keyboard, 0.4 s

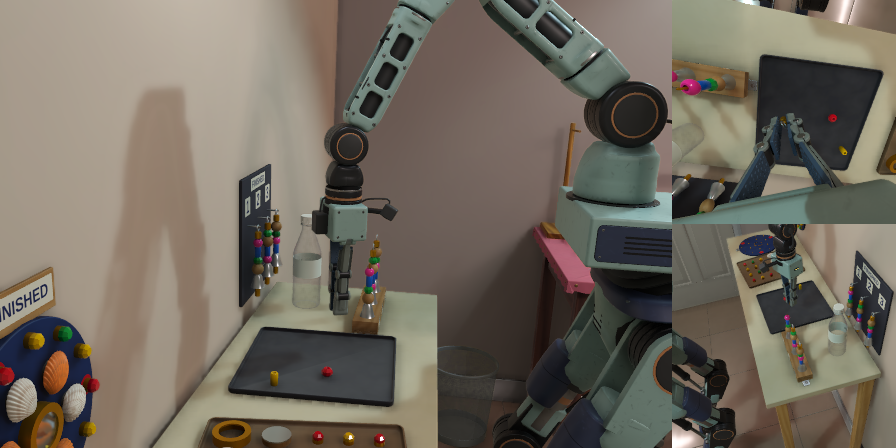R 19 406 1084, -1 100 0, 28 0 -96, 12. Base. Camera 499, 1 24 97, 100 -4 0

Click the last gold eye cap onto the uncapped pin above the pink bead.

> d22 r32 w38 q17 x12
